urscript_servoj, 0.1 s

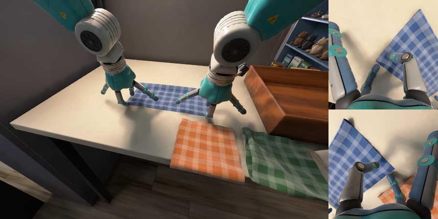R joints 103 10 -129 80 -86 35 91, 494 -36 21, 27 0 -96, -96 0 -27, 27, tips 0 -20 123, 96 0 108, 0 20 123, -96 0 109. L joints 92 45 -124 100 -112 37 90, 487 228 23, 28 0 -96, 96 3 28, 27, tips 0 20 123, 96 0 109, 0 -20 123, -96 0 108. Torso joints 528. Base. Head 14 40. Camera 159 21 281, 74 19 -65, 25 -97 0
servoj([1.7897, 0.1793, -2.2491, 1.3880, -1.4987, 0.6120, 1.5902]) # right
rq_move(200) # right
set_thumb([0.000, -0.020, 0.123]) # right
set_index([0.096, 0.000, 0.108]) # right
set_middle([0.000, 0.020, 0.123]) # right
set_ring([-0.096, 0.000, 0.109]) # right
servoj([1.6108, 0.7791, -2.1623, 1.7460, -1.9590, 0.6531, 1.5658]) # left
rq_move(200) # left
set_thumb([0.000, 0.020, 0.123]) # left
set_index([0.096, 0.000, 0.109]) # left
set_middle([0.000, -0.020, 0.123]) # left
set_ring([-0.096, 0.000, 0.108]) # left
set_torso([0.528])
set_base([0.000, 0.000, 0.0000])
set_head([0.2483, 0.7008])

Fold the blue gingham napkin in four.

servoj([1.8004, 0.1790, -2.2513, 1.4083, -1.5078, 0.6087, 1.6128]) # right
rq_move(202) # right
set_index([0.096, 0.000, 0.109]) # right
set_ring([-0.095, 0.000, 0.109]) # right
servoj([1.6130, 0.7865, -2.1605, 1.7665, -1.9758, 0.6615, 1.5842]) # left
set_index([0.096, 0.000, 0.108]) # left
set_head([0.2482, 0.6986])
